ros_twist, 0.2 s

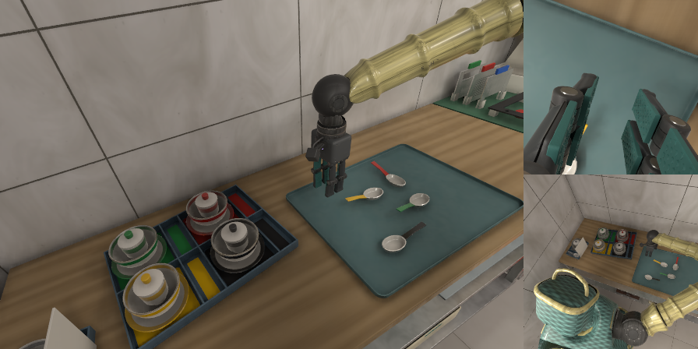R 663 -268 105, 1 1 -100, 99 -13 0, 34. Base. Camera 299 162 559, 68 -43 -59, -60 -79 -11

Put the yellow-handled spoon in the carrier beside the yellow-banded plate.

twist: {linear: {x: -0.089, y: -0.198, z: -0.063}, angular: {x: -0.01, y: 0.04, z: -0.41}}
gripper: {position: 0.034}
cmd_vel: {linear: {x: 0.000, y: 0.000}, angular: {z: 0.00}}
